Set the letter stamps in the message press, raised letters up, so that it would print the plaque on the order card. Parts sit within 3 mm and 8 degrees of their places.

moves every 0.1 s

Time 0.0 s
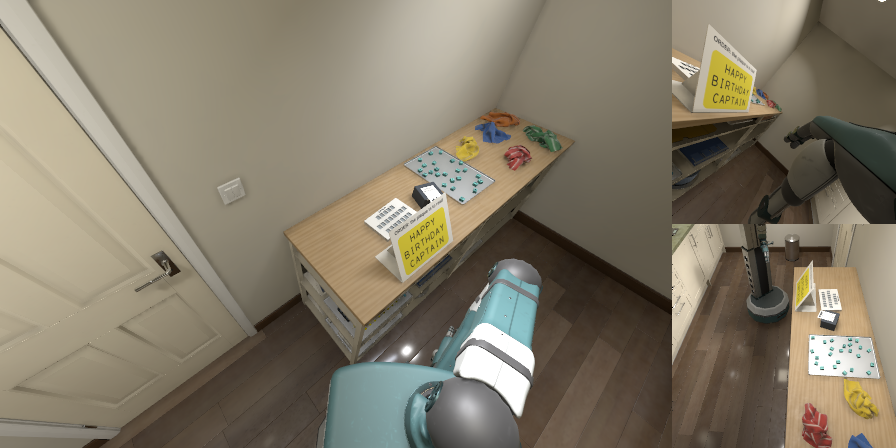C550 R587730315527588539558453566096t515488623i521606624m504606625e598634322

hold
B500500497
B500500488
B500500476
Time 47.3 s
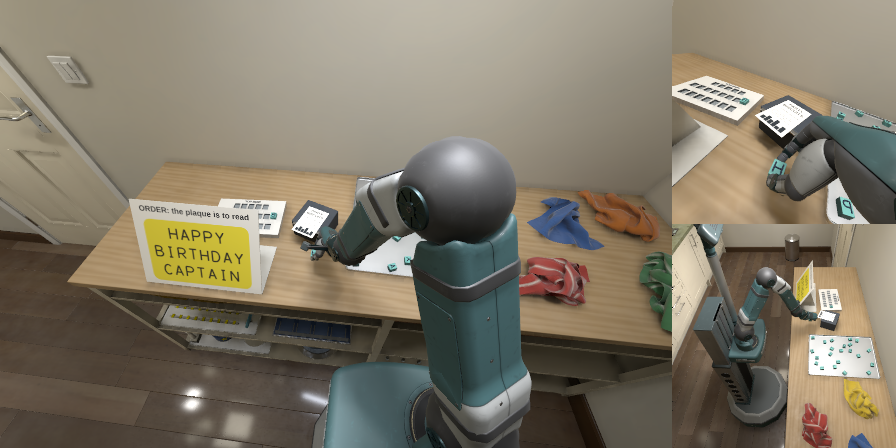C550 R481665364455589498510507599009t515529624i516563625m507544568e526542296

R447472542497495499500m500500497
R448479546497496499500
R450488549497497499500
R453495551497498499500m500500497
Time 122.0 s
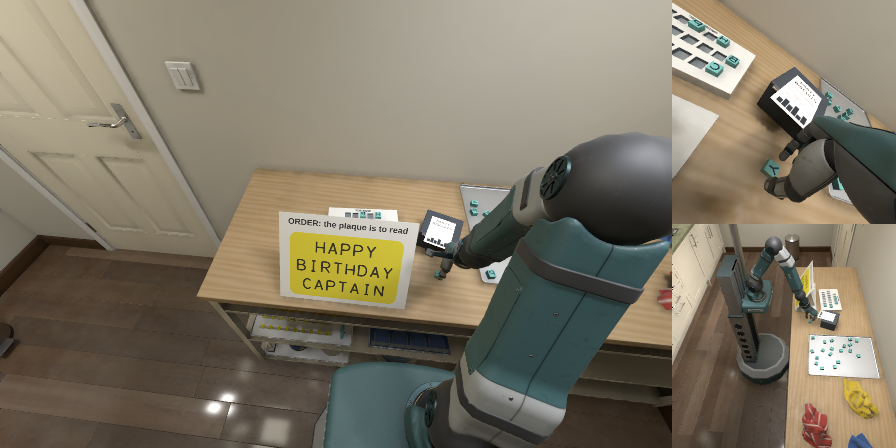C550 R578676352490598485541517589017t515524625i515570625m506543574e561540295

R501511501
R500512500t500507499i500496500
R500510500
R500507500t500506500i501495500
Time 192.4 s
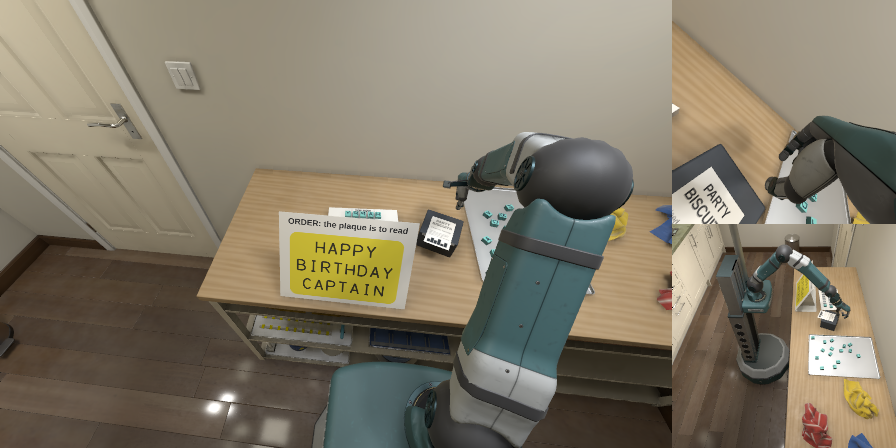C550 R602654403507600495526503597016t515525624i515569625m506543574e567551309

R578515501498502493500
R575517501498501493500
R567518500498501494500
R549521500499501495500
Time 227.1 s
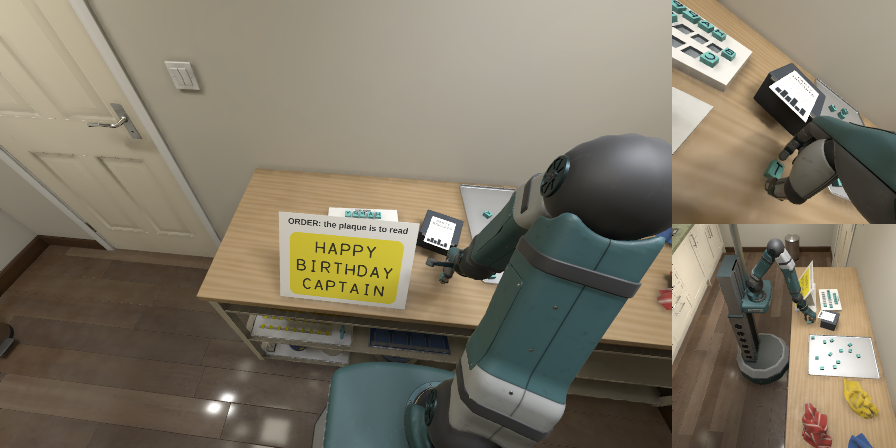C550 R581679350494599491542511590015t515525624i515568625m506543574e563542297

R500504500t500503500i500495500
R500501500t500503500i500497500
hold
Rt500499500i500499500
Rt500503500i500496499m500501499
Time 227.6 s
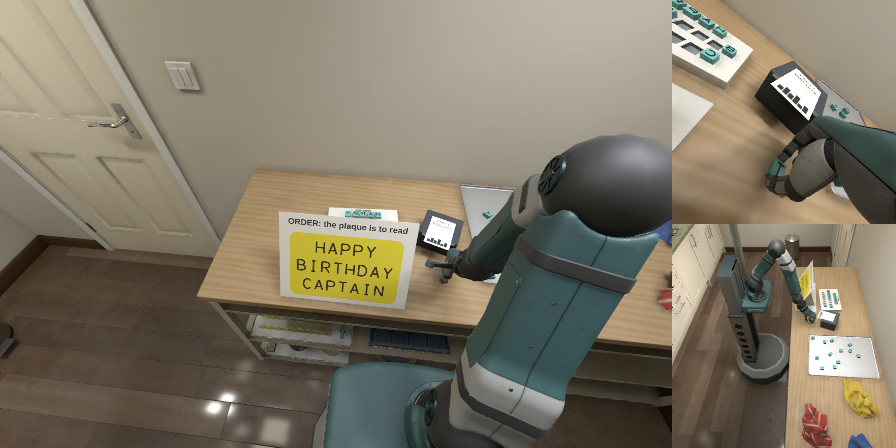C550 R581680351494599491542510590012t515527624i515565626m506543574e564543298

Rt500507498i501492497m500500497
R500499500t501510498i501490497
R500495500m500500497
R500488500t501510498i501491498m500500497
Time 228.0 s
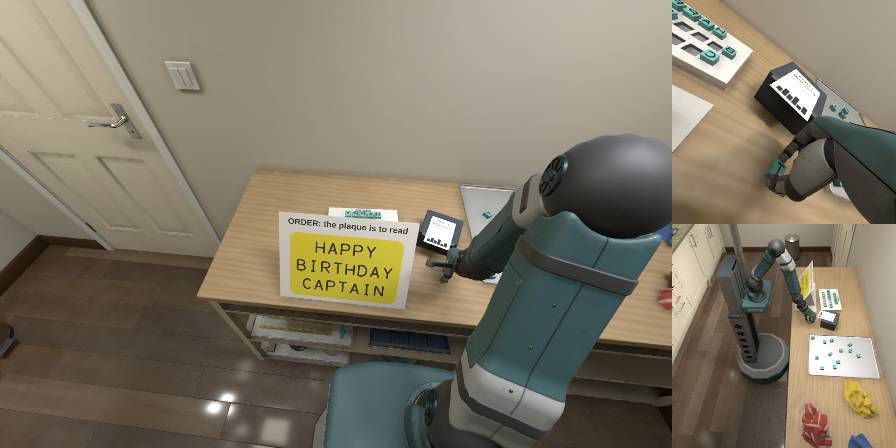C550 R581679350494599491542511590010t515528624i515563625m506543571e563542298

R499479501m500500497
R497471505500499500500m500500497
R491463518499496501500m500500497
R483457533498494502500
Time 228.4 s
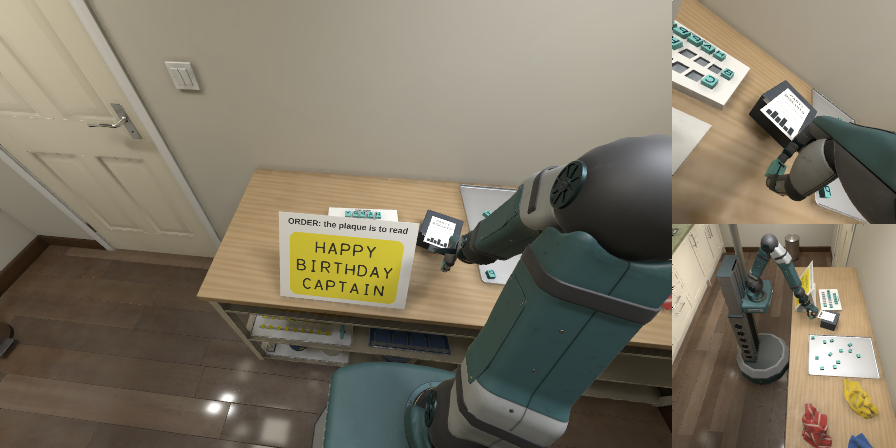C550 R579666355494599490538511592010t515529624i515563625m506544567e559537289

R473453545498492502500m500500497
R464454552498491503500
R458464553497490503500m500500497
R454477551497490503500
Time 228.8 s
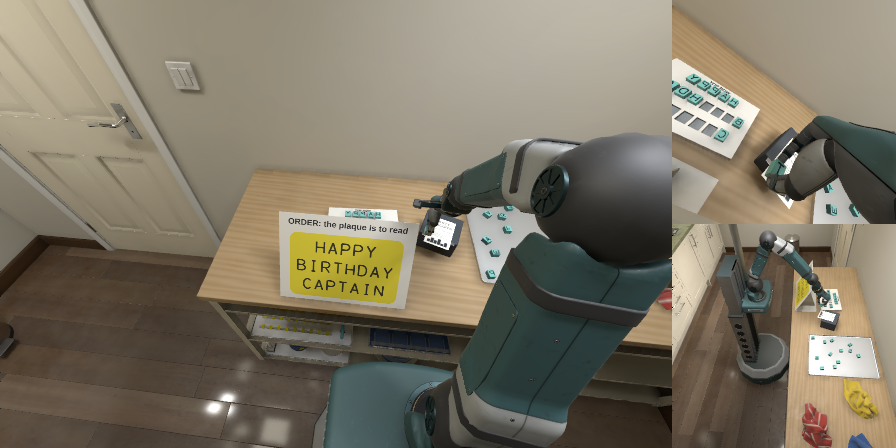C550 R565649376492599485525516595010t515529624i515563625m506544564e553536287

R450494547497491503500
R446507544497491502500m500501499
R442524540497491502500
R441536535497491502500
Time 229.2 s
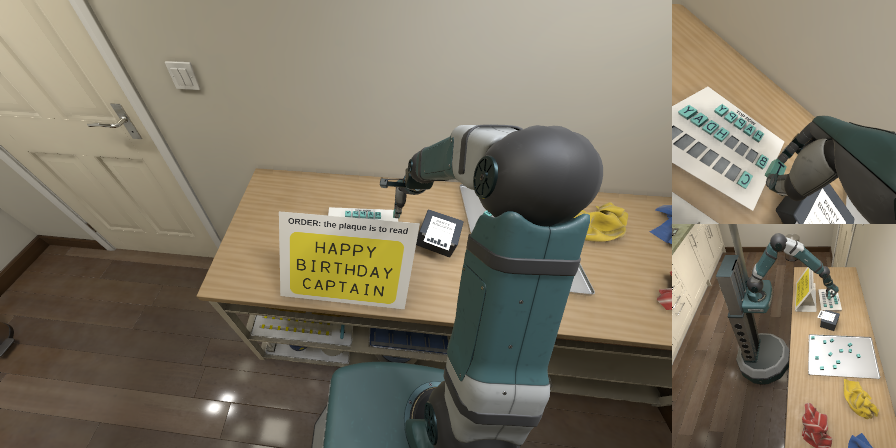C550 R543654393492597479512522597010t515529624i515563625m506544563e548542302

R445543528498492502500
R453543521499494501500
R469534512500497501500
R484523505500498501500
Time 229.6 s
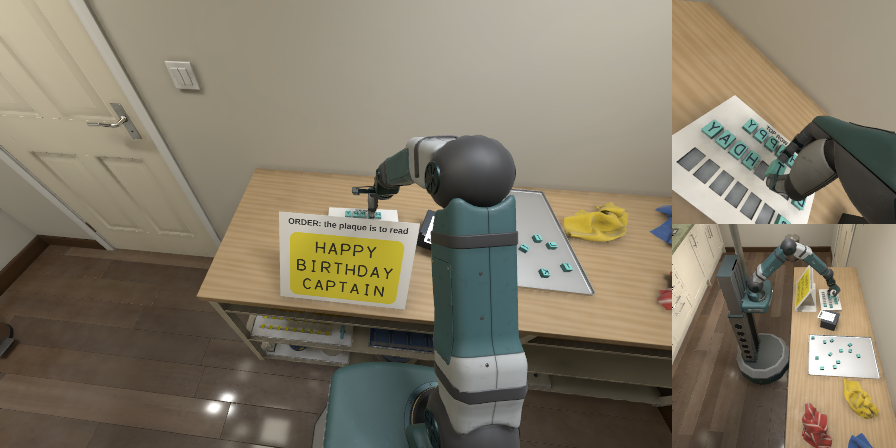C550 R528668400492597476505524597010t515529624i515563625m506545563e541554316

R495513501
R498508500
R499504500
hold
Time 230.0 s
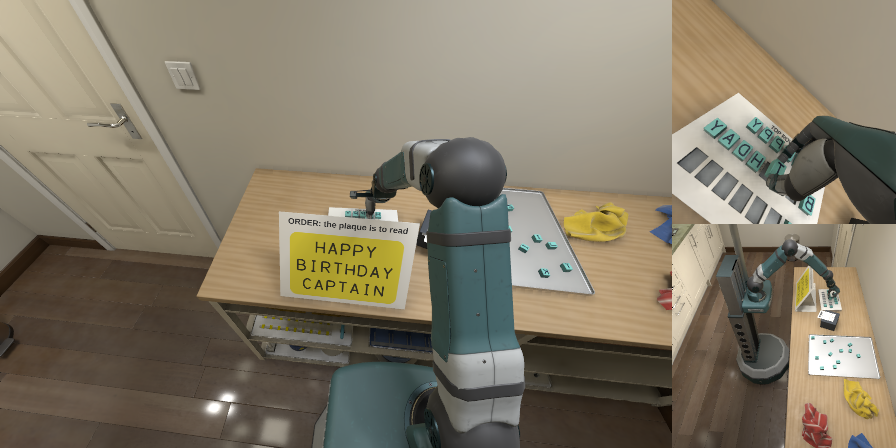C550 R527671400492597476504524597010t515529624i515563625m506545563e540556318

hold
hold
R499502499502500500500
R498504498504499500500
R498506499
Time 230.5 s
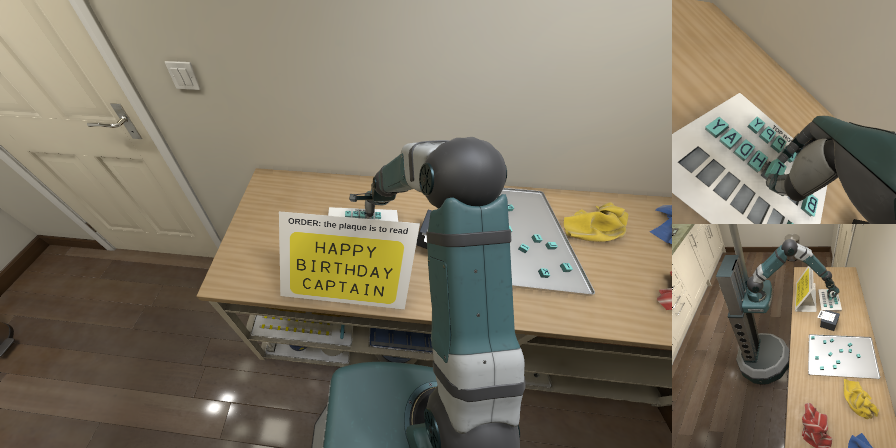C550 R526673400492598479503521598010t515529624i515563625m506545563e540556318

R499507500501500500500
R500507500
R500505500
R502503500
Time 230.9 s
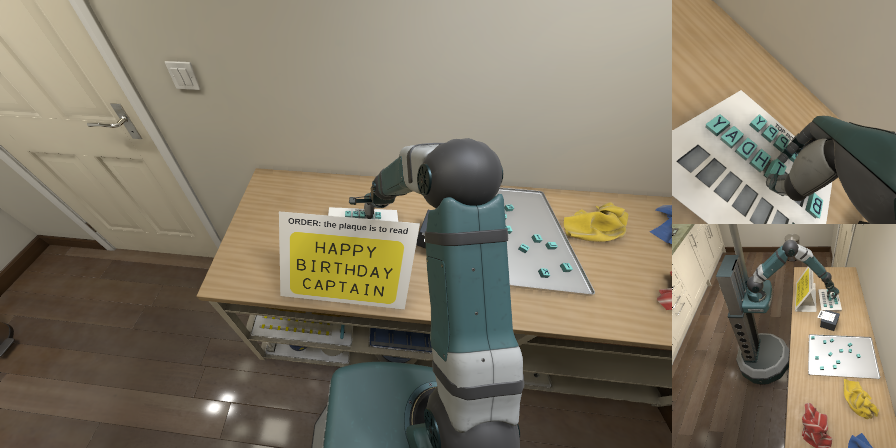C550 R526675400492598479503521598010t515529624i515563625m506545563e539557319

R503501501
R503500501502500500500
R501500500504500500500
R501501498505500501500
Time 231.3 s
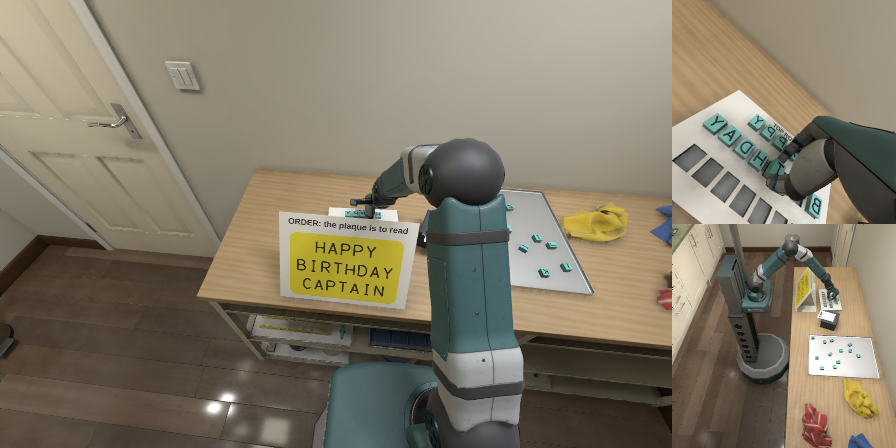C550 R527675400492598483503517598010t515529624i515563625m506545563e540557319

R501502498507500501500
R501503497507500501500
R500502498506500501500
R500502498504500501500
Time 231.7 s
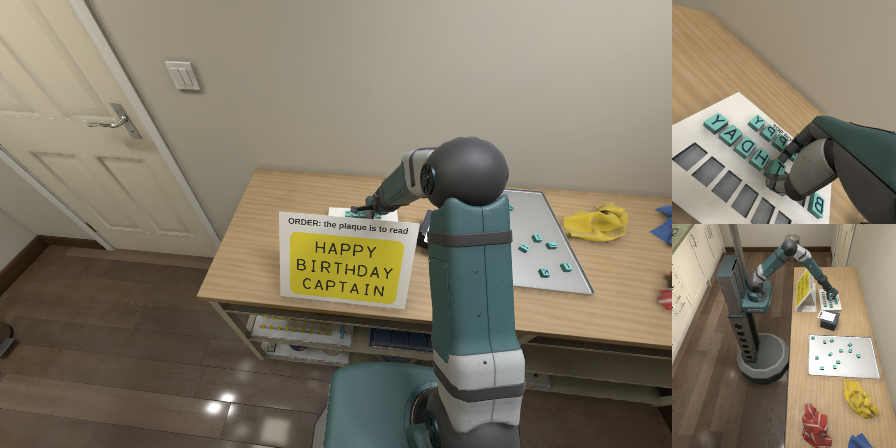C550 R527676400491599492504509600010t516528624i515563625m506545563e540555318

Rt499507498i501493498
R500500499501500500500t500502499i501498499
R500500500t500499500i500501500
Rt500497500i500503500
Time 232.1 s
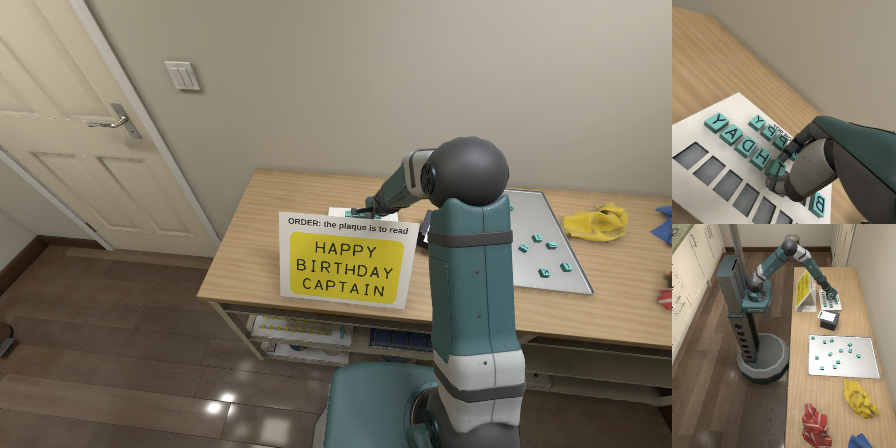C550 R526676400491599493504507600012t515527624i515564625m506545563e540555317

Rt500496500i499504500
Ri500503500
Rt500499500i500503500m500500502
Rm500499507
